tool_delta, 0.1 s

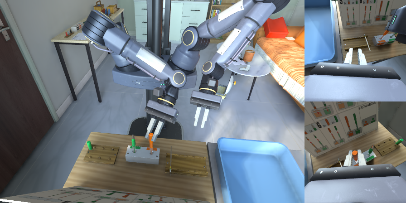R -3 489 415, -39 64 -66, -86 0 51, 15. L 181 494 481, -29 64 -71, -93 0 37, 15. Base. Camera 1401, 0 62 78, 100 0 0

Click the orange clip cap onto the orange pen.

R499500501500499501512 L500500500 B500500500
